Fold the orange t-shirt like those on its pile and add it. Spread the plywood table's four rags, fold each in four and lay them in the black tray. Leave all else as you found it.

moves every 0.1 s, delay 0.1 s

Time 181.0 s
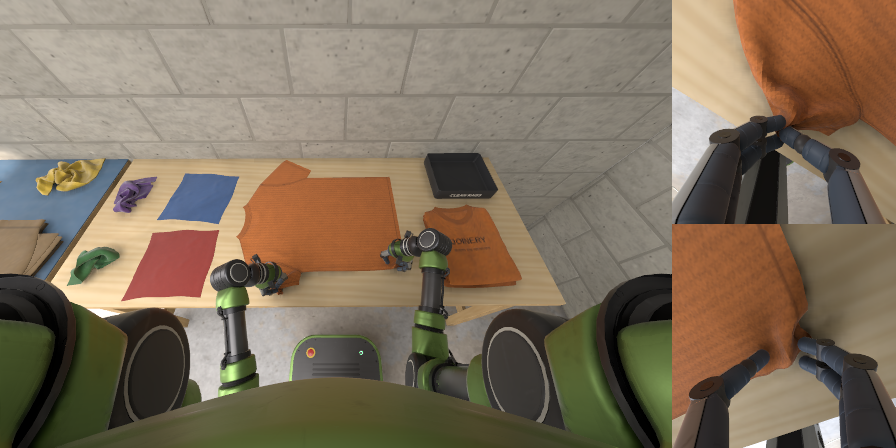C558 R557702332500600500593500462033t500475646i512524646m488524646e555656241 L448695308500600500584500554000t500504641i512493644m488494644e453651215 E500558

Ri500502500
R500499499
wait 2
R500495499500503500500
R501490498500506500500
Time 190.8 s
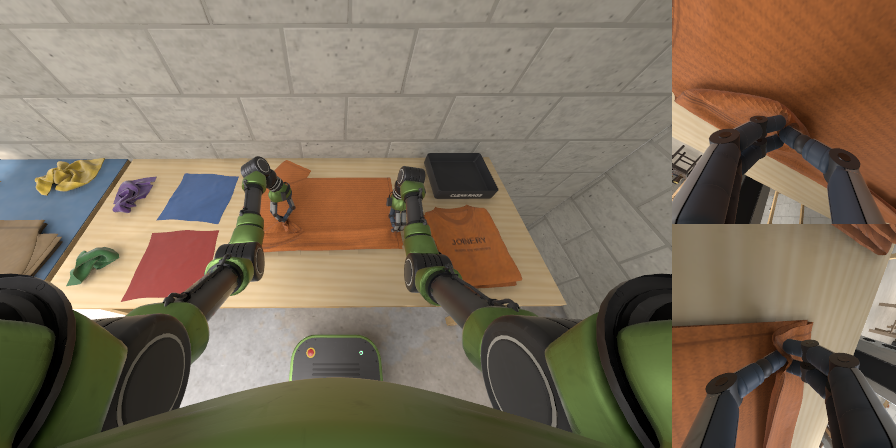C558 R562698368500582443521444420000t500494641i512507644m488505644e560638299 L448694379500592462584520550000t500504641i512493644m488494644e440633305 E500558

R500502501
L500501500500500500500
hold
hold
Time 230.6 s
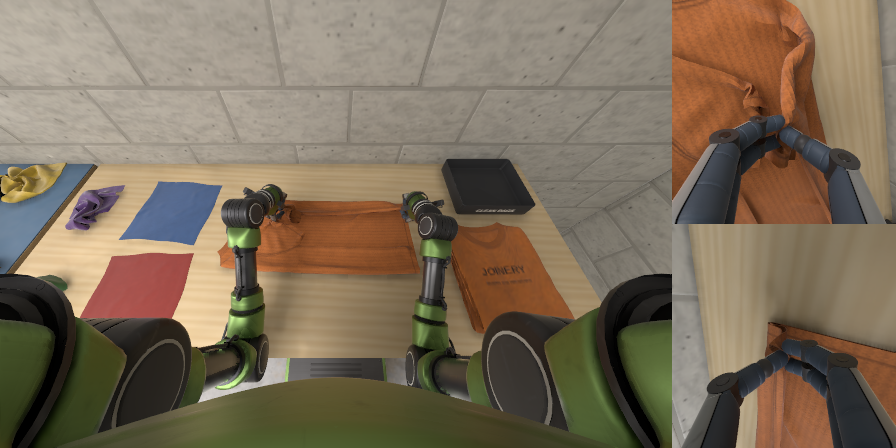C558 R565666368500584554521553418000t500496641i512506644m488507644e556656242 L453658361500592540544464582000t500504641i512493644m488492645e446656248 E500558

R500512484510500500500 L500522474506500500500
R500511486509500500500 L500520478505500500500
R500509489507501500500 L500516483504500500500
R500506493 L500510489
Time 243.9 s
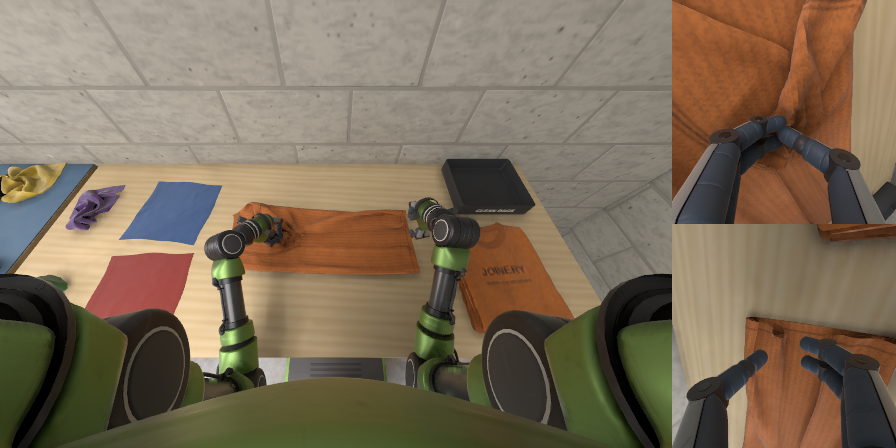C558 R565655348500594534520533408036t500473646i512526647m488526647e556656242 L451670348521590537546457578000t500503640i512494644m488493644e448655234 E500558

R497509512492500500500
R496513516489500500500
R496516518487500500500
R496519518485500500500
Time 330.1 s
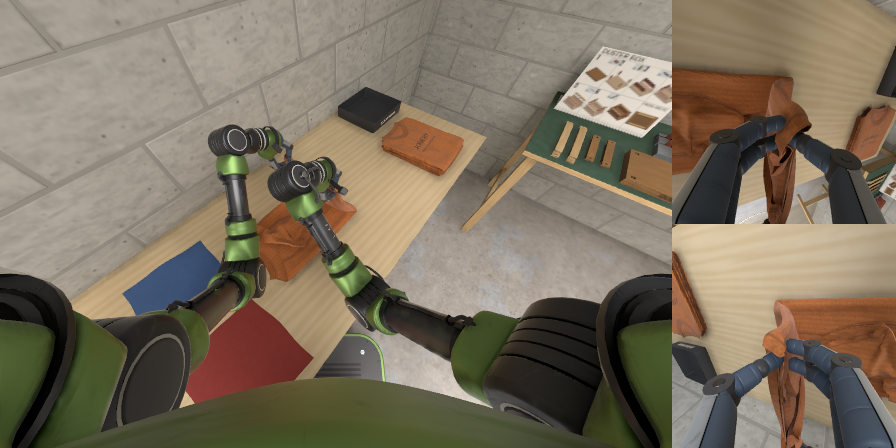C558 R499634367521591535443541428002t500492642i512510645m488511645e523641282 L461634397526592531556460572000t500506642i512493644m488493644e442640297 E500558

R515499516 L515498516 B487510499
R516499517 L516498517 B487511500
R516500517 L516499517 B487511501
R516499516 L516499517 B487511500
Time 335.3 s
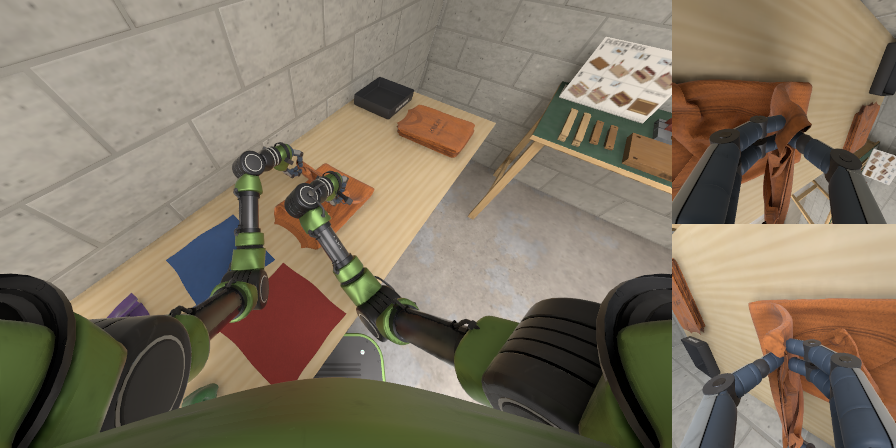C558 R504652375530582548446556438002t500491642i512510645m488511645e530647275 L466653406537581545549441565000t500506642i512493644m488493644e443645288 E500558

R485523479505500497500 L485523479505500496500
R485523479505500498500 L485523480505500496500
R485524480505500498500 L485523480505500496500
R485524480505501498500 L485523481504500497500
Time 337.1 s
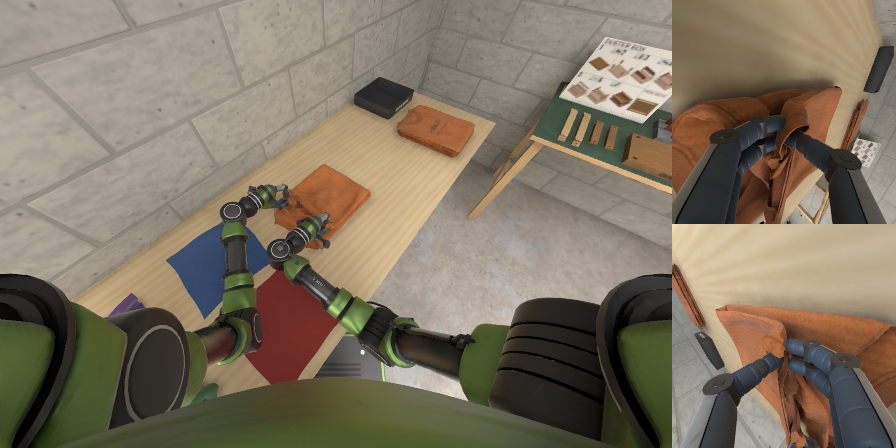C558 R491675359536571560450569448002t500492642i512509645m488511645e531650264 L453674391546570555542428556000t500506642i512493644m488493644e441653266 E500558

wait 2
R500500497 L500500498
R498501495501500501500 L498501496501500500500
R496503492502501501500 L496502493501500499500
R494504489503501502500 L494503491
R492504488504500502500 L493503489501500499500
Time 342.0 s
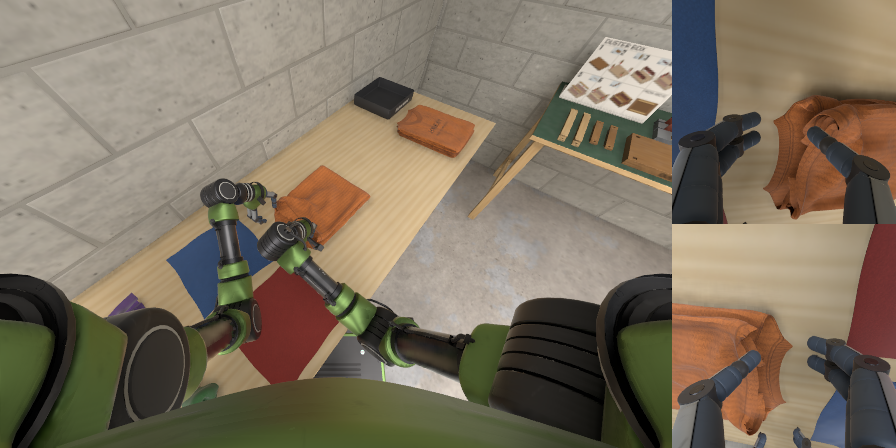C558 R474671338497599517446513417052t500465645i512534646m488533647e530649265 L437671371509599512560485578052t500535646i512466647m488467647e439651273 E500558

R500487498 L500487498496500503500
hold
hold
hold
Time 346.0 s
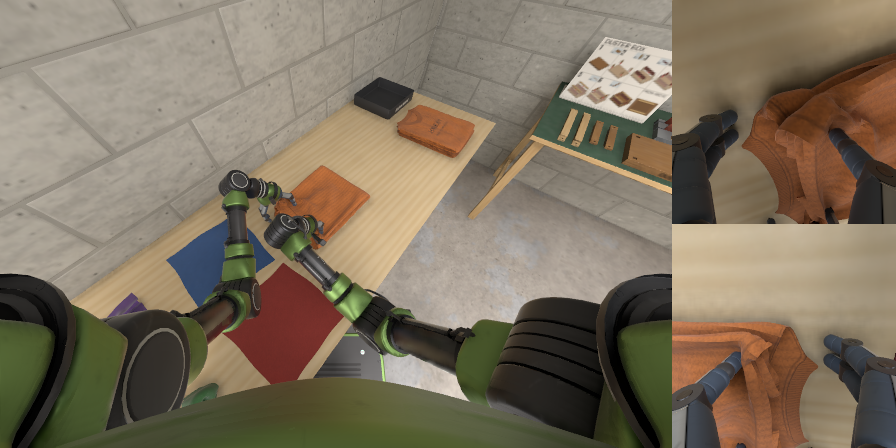C558 R479684346507599510440512421087t500448645i512551646m488551646e528648270 L446683381515599508587483547101t500559646i512442647m488442647e439647285 E500558

R499501497501500499500t500515500i500488500m500489500 L498501497t500485501i500511501m500511501
R499500496t500518499i500486500m500486500 L497501497501500498500t500482501i500513501m500513501
R499500496t500523497i500482499m500481499 L497501497t500476499i500519500m500520500
R499500496501500499500t500496500i500502500m500499500 Lt500479497i500519499m500520499
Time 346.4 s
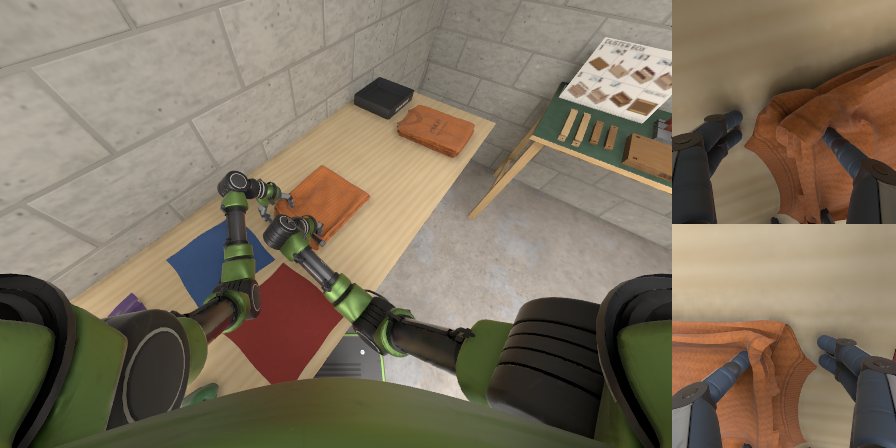C558 R479684346508599510440513421067t500459645i512542646m488543646e528648270 L446683381515598509586482547082t500548647i512449647m488448647e438647284 E500558

R499500496t500489501m500505500 L498501498501500498500t500509499i500496499m500498499
R499499496t500490502i500504501m500503501 L497500497t500512500i500496500m500497500
R498500496501500500500t500493500i500503500m500503500 L496499497501500499500t500519500i500490500m500491500
R498500496501500499500t500499500i500500501m500500501 L497500496501500499500t500504500i500496500m500497500
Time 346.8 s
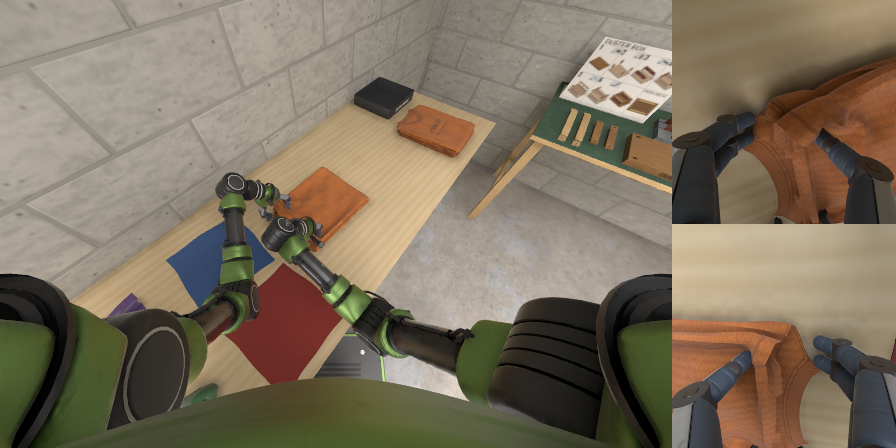C558 R479684344509599511440514421066t500457646i512540646m488540646e527648269 L445683380517598510586480547067t500542646i512459647m488458647e438647283 E500558

R498500497t500505500i500497500m500497500 L497500497i500496500m500497500
R499500497501500499500t500512499i500493500m500493500 L497501497501500498500t500495500i500500499m500501500
R499500498502500499500t500520497i500487498m500487498 Lt500495500i500501500
R500500499t500521495i500484497m500484497 L498501498501500498500t500495500i500505500m500505500
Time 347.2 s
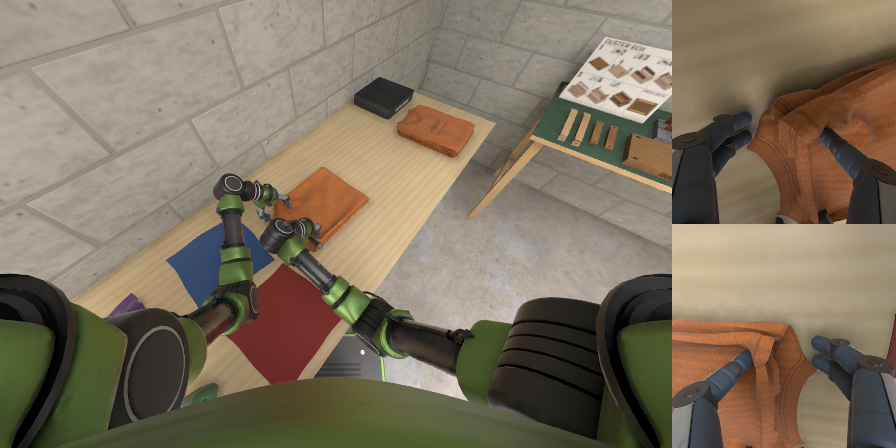C558 R478684344510599512440515422060t500460646i512537647m488537647e527648269 L444683380518598510586479547072t500547646i512457647m488457646e437648283 E500558

R501500500502500499500t500498500i500502500m500502500 Lt500486498i500512499m500511499
R502500501t500492502i500505501m500505501 L501501499501500498500t500484498i500514499m500514499
R503500501501500499500t500488504i500507502m500507502 L502501499501500498500t500477495i500519497m500519497
R503499501502500499500t500496502i500500501m500500501 L502499499501500498500t500500501i500500501m500500501
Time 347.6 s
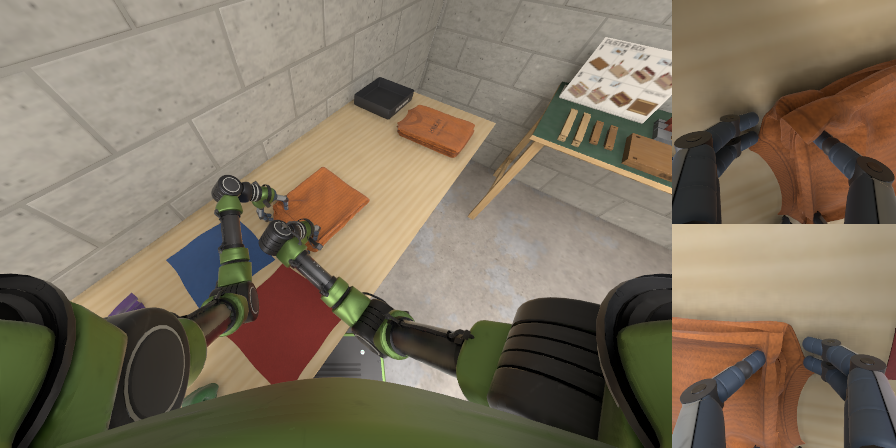C558 R478684344511598514440517422045t500469644i512530646m488531646e527648268 L443684379520597511586477546050t500534644i512467646m488467646e437648282 E500558

R503500501 L501499499501500498500t500508502i500494501m500494501
R503500501502500499500t500503500i500497500m500496500 L501499499501500498500t500511504i500493502m500493502
R503500502502500498500t500506499i500496500 L501500500502500498500t500504501
R504500502502500498500t500517496i500489498m500489498 L501500500502500498500
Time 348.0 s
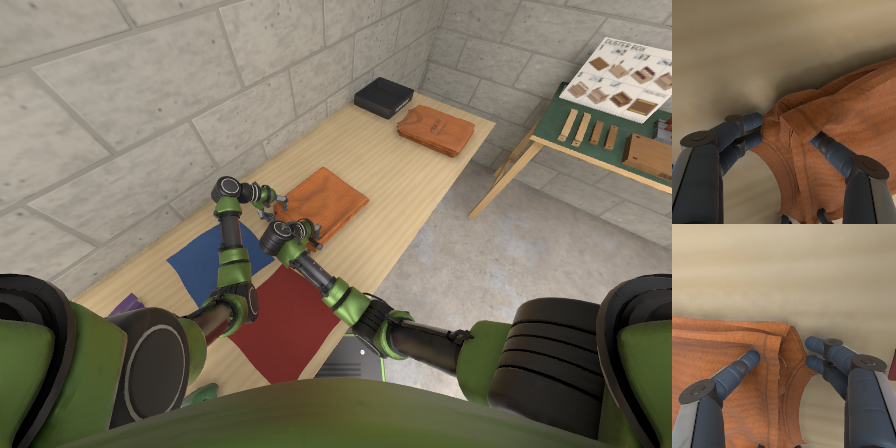C558 R478684344512598515440519422049t500465646i512531647m488531647e527648268 L444684379522597512585475546048t500534645i512469646m488469646e437648282 E500558

R503500502502500498500t500526491i500481495m500482495 L502501500502500497500t500490498i500506499m500506499
R503500502503500498500t500526490i500480494m500480494 Lt500482495i500513497m500513497
R503500502503500498500t500517494i500484496m500484496 L502501499502500497500t500474491i500520495m500520495
R503500501503500498500t500505500i500493499m500493499 L501499499502500497500t500477492i500519495m500519495
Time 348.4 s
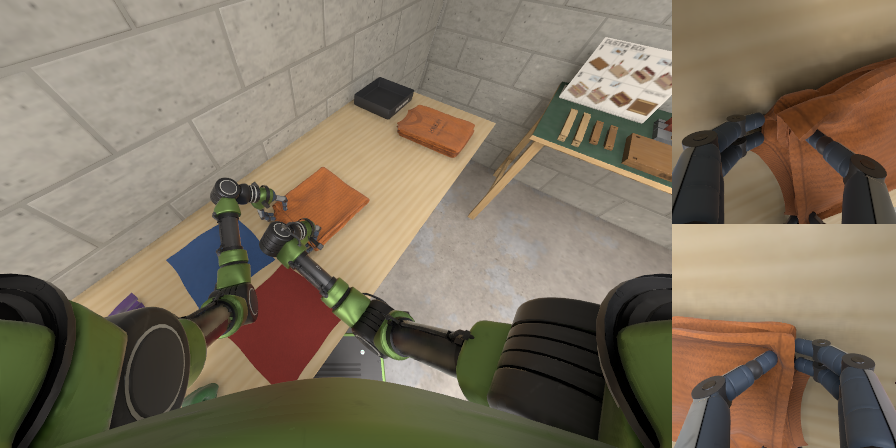C558 R479684345514597518441523423004t500491638i512512642m488513642e527648268 L444684379525596514584471546030t500523643i512476645m488476645e437648281 E500558

R502500500503500498500t500497504i500500502m500499502 L501499499502500496500t500485495i500514497m500514497
R502499500503500498500t500496504i500501502 L501499499502500496500t500495501i500506500m500506500
R502500501504500498500t500495503i500503502m500502502 L501500499503500495500t500501503i500502501m500501502
R502500502504500497500t500493503i500505502m500505502 L500500500503500495500t500502503i500501501m500500502
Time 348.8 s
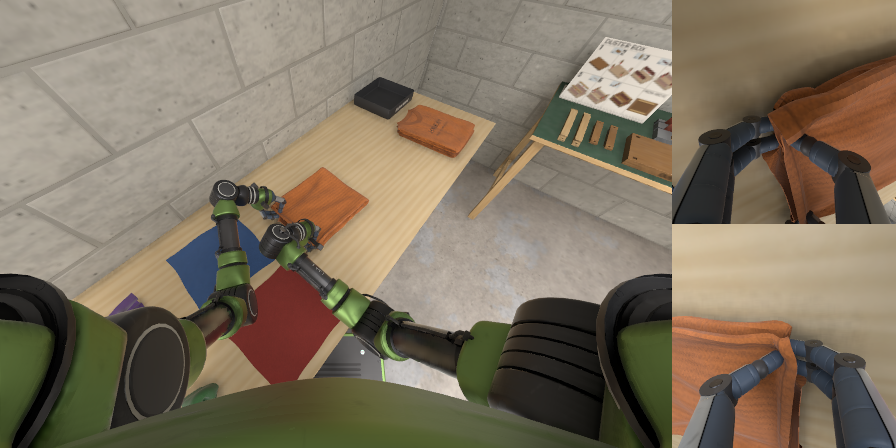C558 R480684346516597520441526423004t500490641i512510643m488511644e527648268 L444684379529595516583467545004t500509639i512488643m488489642e436648280 E500558

R503500502504500497500t500492504i500507503m500507503 L500500500503500495500t500504502i500499501m500498501
R503499501505500497500t500494503i500504502m500504502 L501500499503500494500t500506503i500497502m500497502
R503499501505500496500t500501500i500499500m500499500 L501500499504500493500t500507503i500495502m500495502
R502500501506500496500t500508497i500493498m500493498 L501500499505500492500t500503503i500498502m500498502
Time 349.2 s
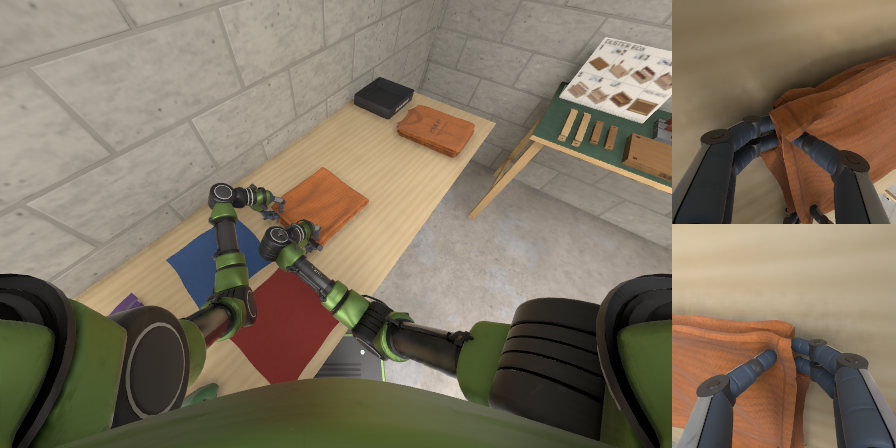C558 R480684347519595525442531425017t500483645i512516646m488517646e527648267 L444684380534592518581461544009t500513642i512487645m488487645e436649279 E500558

R502500501506500496500t500516493i500487495m500487495 L500500498505500491500t500497499i500503499m500503499
R501500500506500496500t500520490i500483493m500483493 L500501498505500491500t500487495i500511497m500510497
Rt500517492i500485494m500485494 L500501498504500493500t500479490i500518493m500516493
R501500499 L499500499t500481490i500516493m500515493
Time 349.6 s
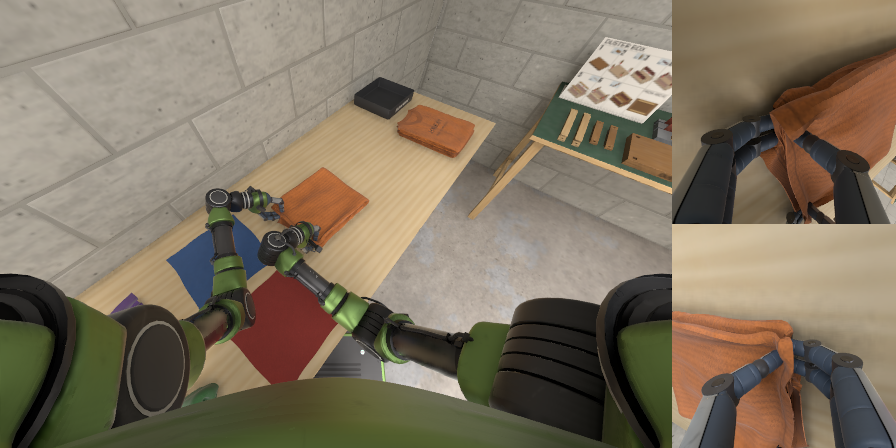C558 R481684347523592530444538427000t500492641i512509644m488509644e527648266 L444684379542588523577452542008t500512643i512487645m488488645e435649278 E500558

Rt500515493m500487495 Lt500483491i500514494m500514494
Ri500487494m500486494 L500500500500500501500
Rt500516492 L501499500
L501499500499500502500
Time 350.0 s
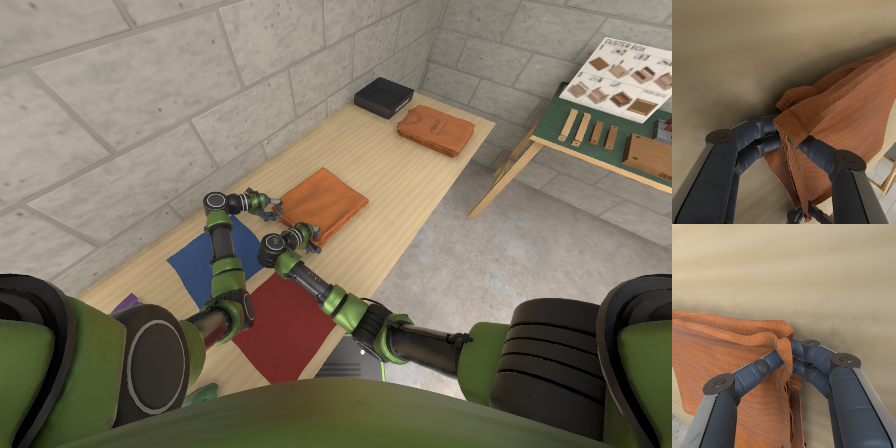C558 R481684347525591532444541427000t500492642i512508644m488509644e527648266 L444684379545586525575448541001t500509642i512490644m488492644e435649277 E500558

Ri500486494 L501499499
hold
hold
hold
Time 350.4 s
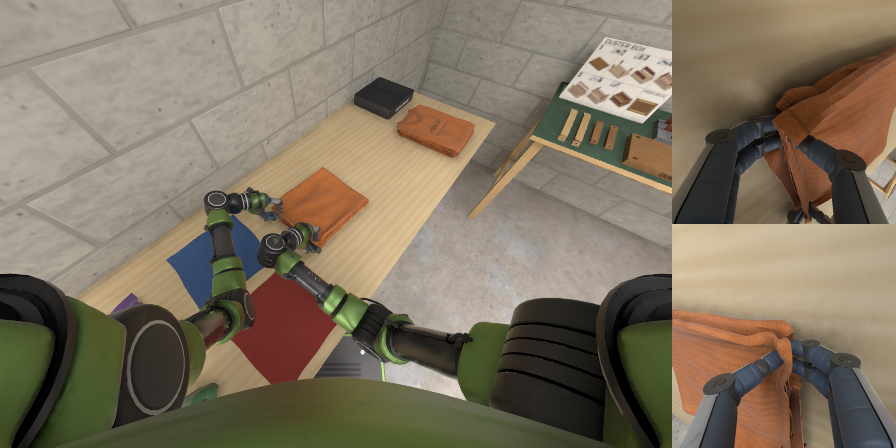C558 R481684347525591532444540427000t500492642i512508644m488509644e527648266 L444684379544587524576450541001t500509642i512490644m488492644e435649277 E500558

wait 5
R502497500 L501496500
R502493501 L502492501
R503488501m500486494 L503487502i500514494
R503483502 L503483502
R503480502m500486494 L503480502
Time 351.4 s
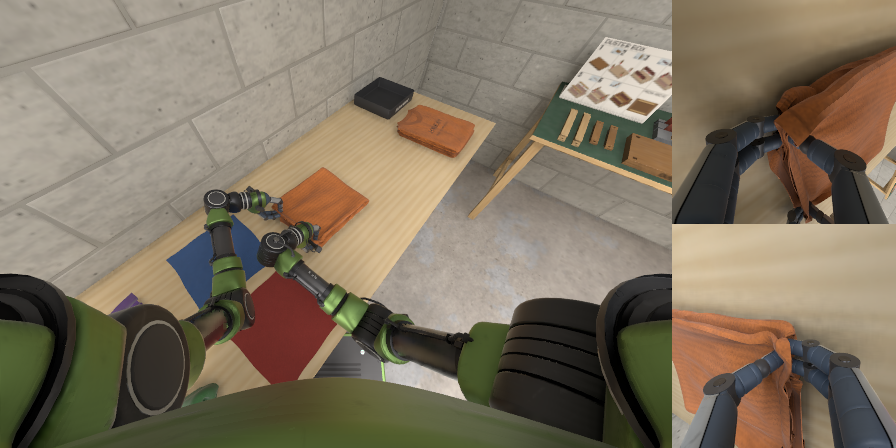C558 R481683348525591532444540427000t500492642i512508644m488508644e527648266 L444683380544587524576450541001t500509642i512491644m488492644e435649278 E500558

R503479502 L503478502
R503481502t500516492 L503481501
R503485501 L503484501
R502490501
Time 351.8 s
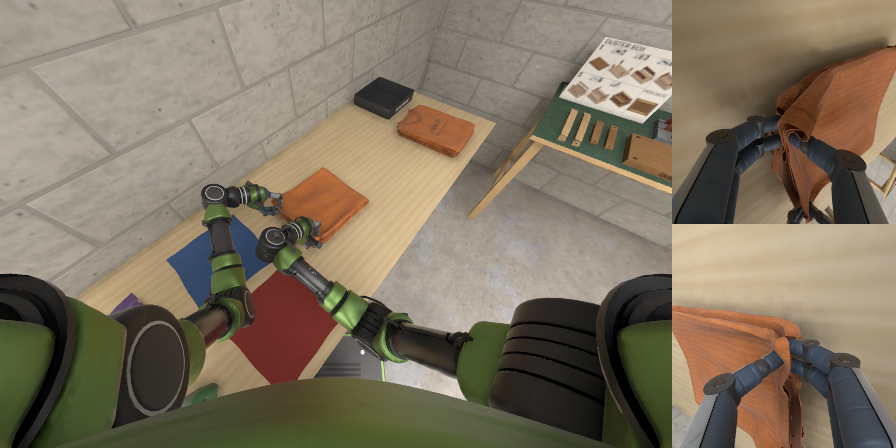C558 R482677348525591532444540427000t500492642i512508644m488508645e527648267 L445677381544587524576450541001t500509642i512491644m488492644e435649279 E500558

Ri500485493m500485493
hold
hold
hold
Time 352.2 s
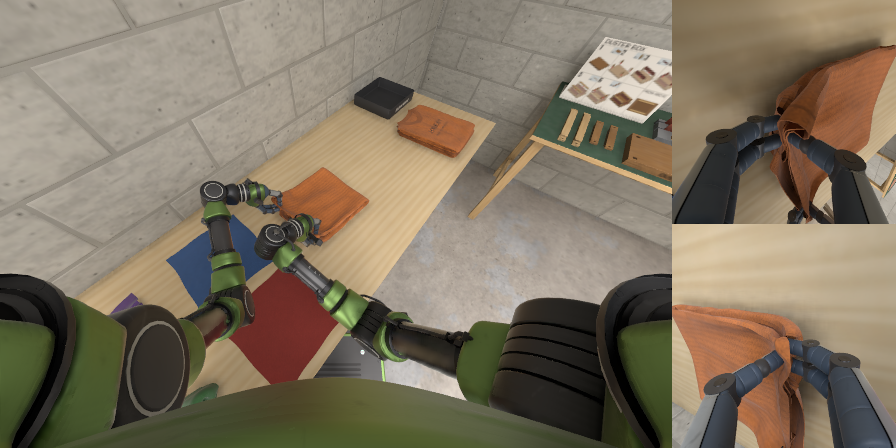C558 R482674349525591532444540427000t500492642i512508645m488508645e526648267 L445675381544587524576450541001t500509642i512491644m488492644e435648279 E500558

R503495501 L503494502
R506490504 L505489505501500500500
R510483509 L509482509502500501500
R513478513500500499500 L512478513
R515475516501500498500 L514475515502499501500
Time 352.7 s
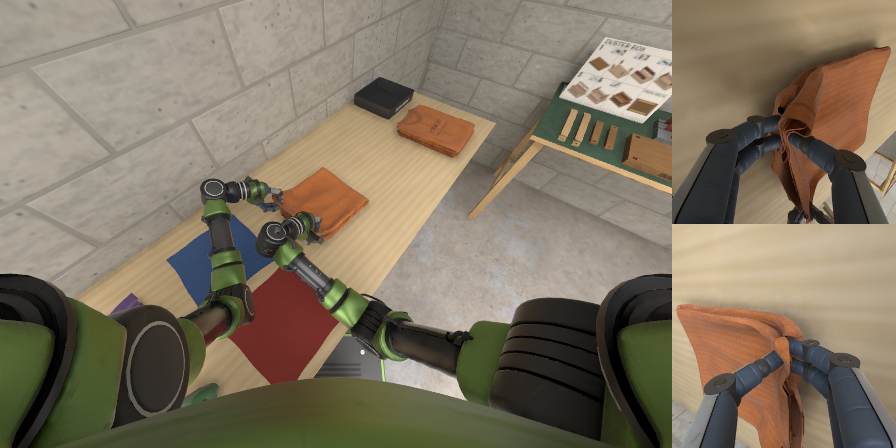C558 R484671351525591532444540427000t500492642i512508645m488508645e526648268 L447671383544587525576450541001t500509642i512491644m488492644e435648281 E500558

R515473517 L515474517502499501500
R516473518t500517491 L516473517502499501500
R517473518501500499500 L517473518502499501500
R517474519501500498500 L517474518502499501500
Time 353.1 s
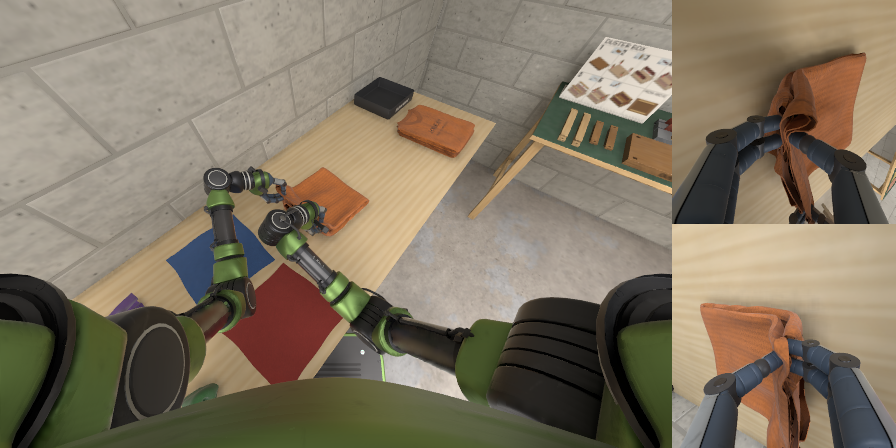C558 R488664355526591533445542428000t500492642i512508645m488508645e526647270 L451665388543587526577450541001t500509642i512491644m488492644e435646285 E500558

R518474519 L518474519502500501500
R517474519 L518474519502500501500
R518475519502501499500 L518474519503499501500
R518476520 L518475519
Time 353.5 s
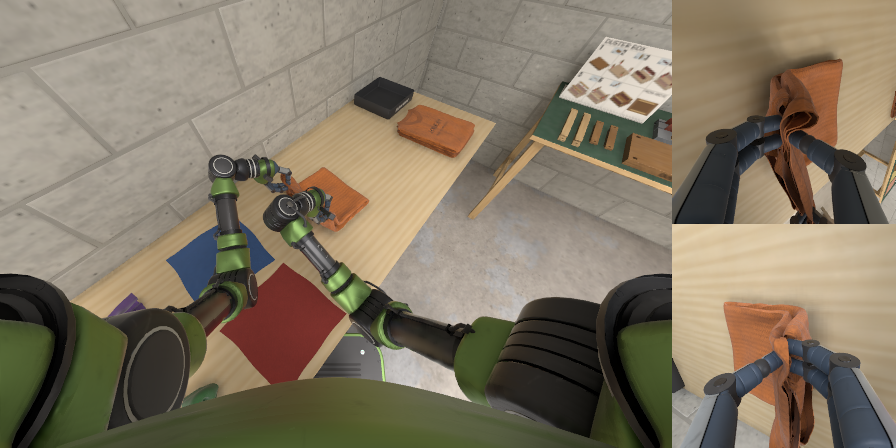C558 R494655362527590533446543428000t500492642i512508645m488508645e526645275 L456656394541587528577450540001t500509642i512491644m488492644e437643292 E500558

R518476520502500499500 L518475519502498502500
R518475520 L518476520502499502500
R519476520501500499500 L518476520502498502500
R519477521 L519476520
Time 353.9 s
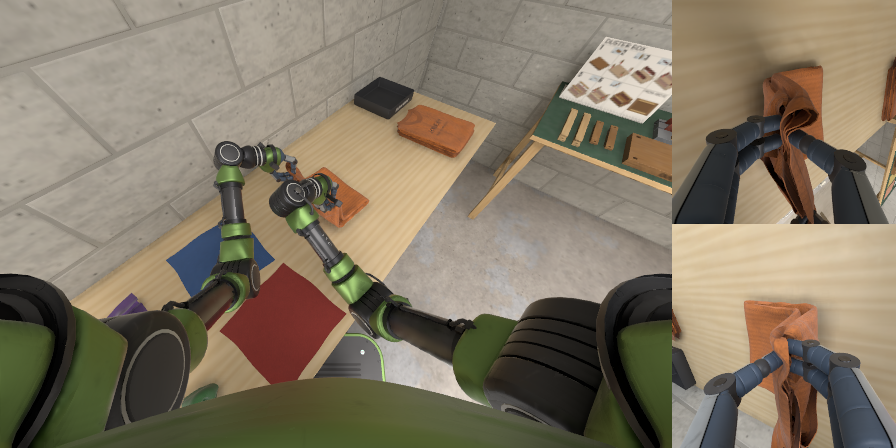C558 R498649368528590534446544429000t500492642i512508645m488508645e525644278 L461649400540587530577451540001t500509642i512491644m488492644e438640296 E500558

R519477521501500499500 L519476520502498501500
R519477521 L520477521
R520478521 L519477521502498501500
R520478521501500500500 L519477521502499501500
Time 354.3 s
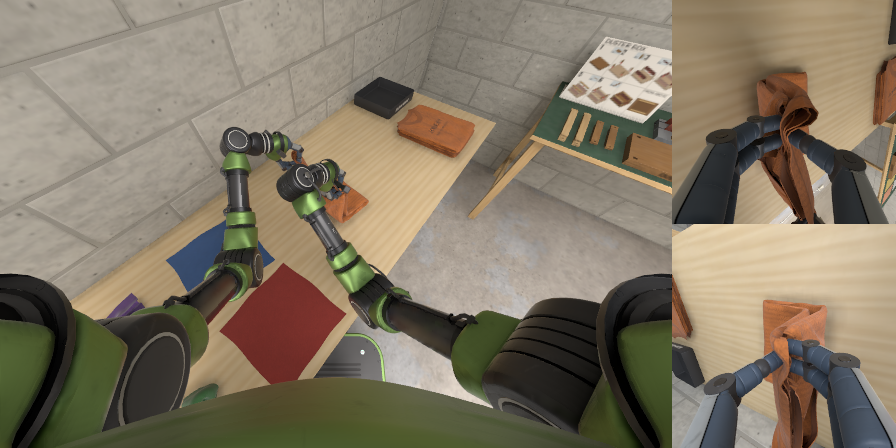C558 R504642375529589535446545429000t500492642i512508645m488508645e525641283 L467642407538587532577451541001t500509642i512491644m488492644e440636302 E500558

R520478522 L520477521502499501500
R519478522502500499500 L519478521502499501500
R519479521 L519478521502499501500
R517482518 L517482518502499501500
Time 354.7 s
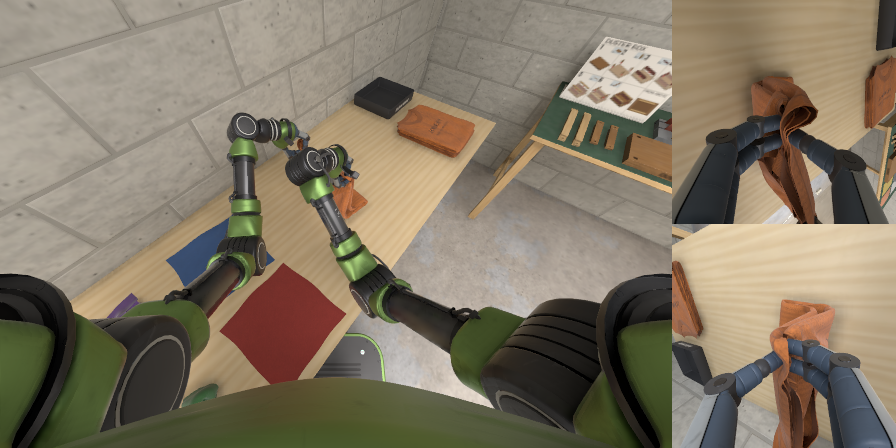C558 R510635382529589535446546429000t500492642i512508645m488508645e526639289 L472636414537586534577451541001t500509642i512491644m488492644e443631308 E500558

R514485514 L514485514
R509491508 L509490508501499501500
hold
hold
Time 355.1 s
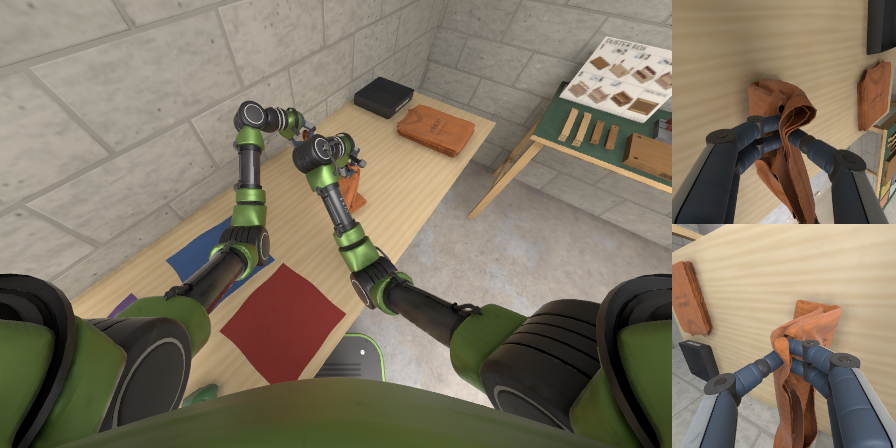C558 R514631387530588536447547430000t500492642i512508645m488508645e526636292 L477631419536586536577451541001t500509642i512491644m488492644e445627312 E500558

hold
hold
R501499499
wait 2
R501496499 L501496499
R501490499e500490502 L501490499e500490502
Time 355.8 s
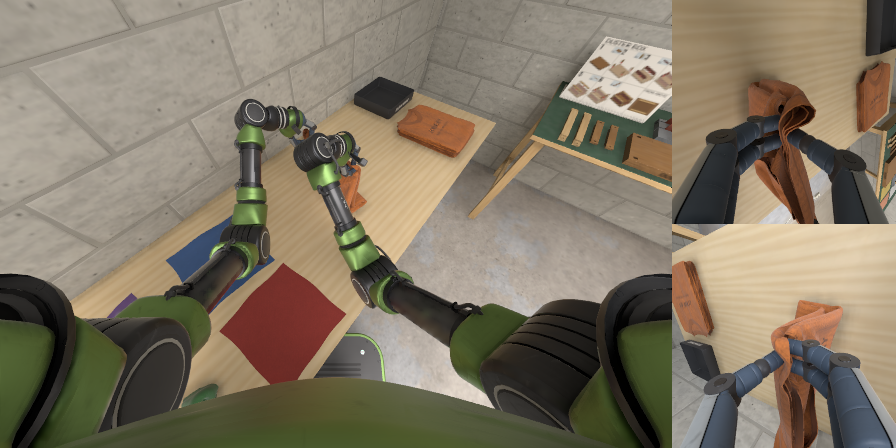C558 R515630388530588536447547430000t500492642i512508645m488508645e526636293 L477630419535586536577452541001t500509642i512491644m488492644e445626313 E500558

R501483499e500482502 L501482499e500481502
R501475499e500474502 L501474498e500473502
R501468498e499470503 L501467498e500469503
R500464498e498468504 L501464498e500468503
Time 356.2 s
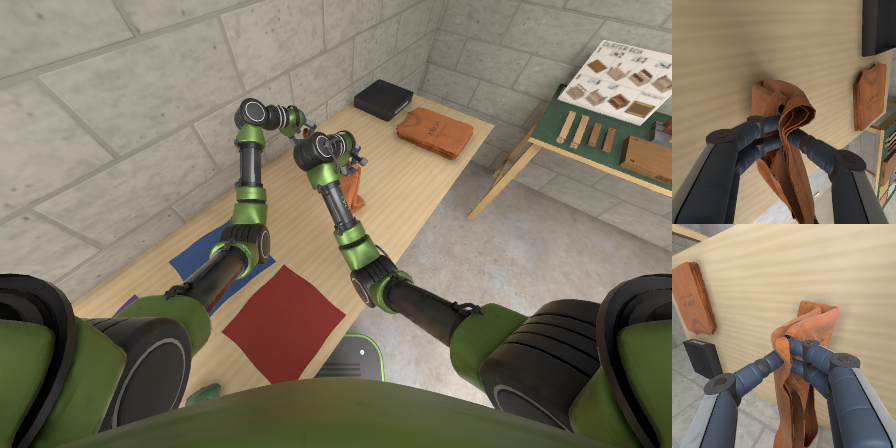C558 R515630388530588536447547430000t500492642i512508645m488508645e526637293 L477630419535586536577452541001t500509642i512491644m488492644e445627313 E500558

R500465499e499468503 L500465499e500468503
R500468499e499469502 L500468499e500468502
R501471499e500470501 L500471499e500469502
R501471499e500470501 L501471498e500470501
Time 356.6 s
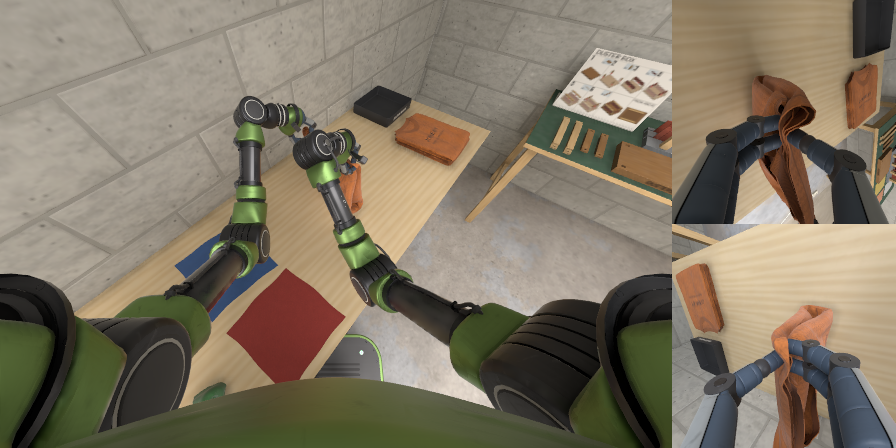C558 R515628388530588536447547430000t500492642i512508645m488508645e526637293 L477628419535586536577452541001t500509642i512491644m488492644e445627313 E500558

R501470498e500470501 L501470498e500469502
R501470498e500470502 L501469498e500469502
R501470498e500470502 L501470498e500469502
R501470499e500470502 L501470499e500469502
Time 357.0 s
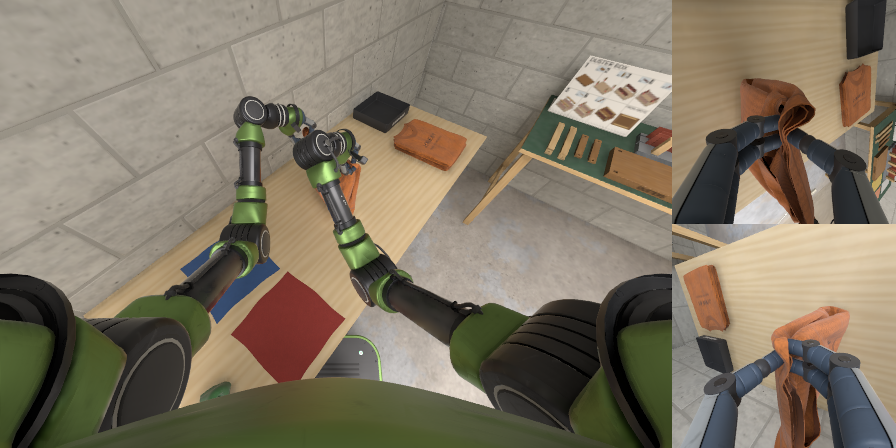C558 R515628388530588536447547430000t500492642i512508645m488508645e526636293 L477629419535586536577452541001t500509642i512491644m488492644e445626313 E500558

R501471499e500470501 L501471499e500469502
R501475499e501471500 L501475499e500470500
R501482499e502477499 L501481498e500476500
hold
